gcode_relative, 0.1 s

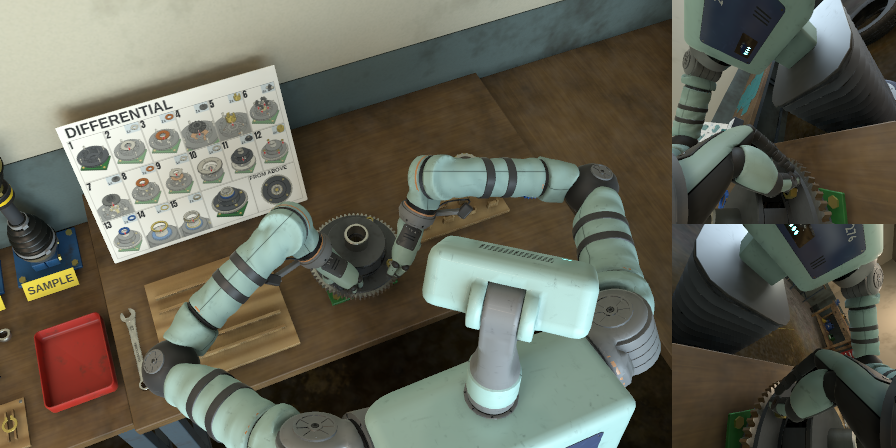R 405 -34 94, 12 12 -98, -70 71 0, 0, tips 13 31 104, 13 48 105, 5 37 63. L 403 73 94, 12 -12 -99, 71 70 0, 0, tips 13 -30 105, 14 -45 105, 5 -36 62. Base. Camera -86 269 1180, 49 -18 -85, -37 -93 -1

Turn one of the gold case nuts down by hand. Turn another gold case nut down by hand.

T1 G91 G1 X5.1 Y-1.7 Z0.2
T1 M100 (thumb) 0.8 -1.4 1.3
T2 G91 G1 X6.7 Y2.6 Z0.5
